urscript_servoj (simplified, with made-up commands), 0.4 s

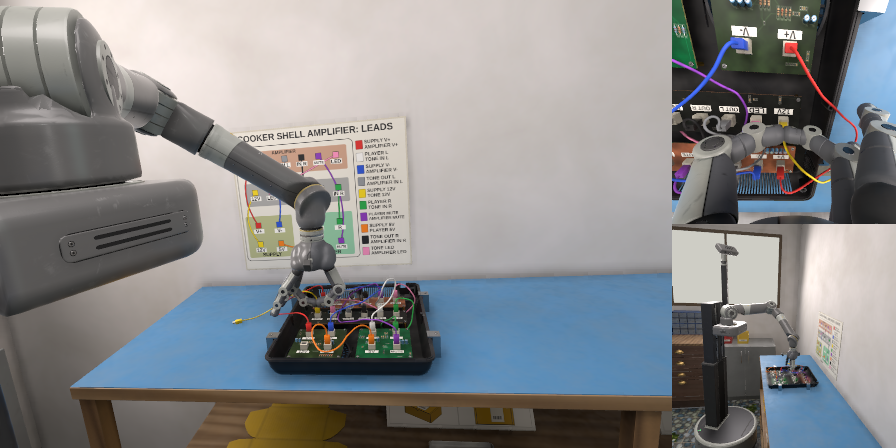R joints -47 82 -54 94 -79 -65 44, 606 85 54, -1 2 -100, -38 93 3, 0, tips 0 -11 157, 30 102 173, 0 7 159, -30 103 173. Torso joints 980. Base. Camera -128 -424 437, 85 50 -19, 49 -87 -8
servoj([-0.8282, 1.4337, -0.9470, 1.6382, -1.3722, -1.1358, 0.7615])
rq_move(255)
set_thumb([0.000, -0.011, 0.157])
set_index([0.030, 0.102, 0.173])
set_middle([0.000, 0.007, 0.159])
set_ring([-0.030, 0.103, 0.173])
set_torso([0.980])
set_base([0.000, 0.000, 0.0000])

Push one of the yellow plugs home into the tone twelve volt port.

servoj([-0.8334, 1.4261, -0.9470, 1.6498, -1.3729, -1.1329, 0.7565])
set_thumb([0.000, -0.011, 0.155])
set_index([0.030, 0.115, 0.165])
set_middle([0.000, 0.004, 0.156])
set_ring([-0.030, 0.120, 0.161])
set_base([0.000, 0.000, 0.0002])
